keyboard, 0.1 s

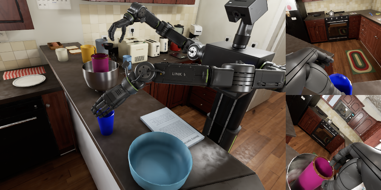R -132 204 903, -22 96 -18, -79 -29 -55, 32, tips 13 17 104, 17 61 105, 3 61 105, -10 62 102, -23 64 92. L -127 353 499, -45 82 36, 64 2 77, 81, tips 13 9 104, 18 -87 105, 3 -88 105, -10 -88 102, -24 -87 86. Camera 1609, 3 52 85, 100 -5 0

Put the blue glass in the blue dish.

L> a1 f8
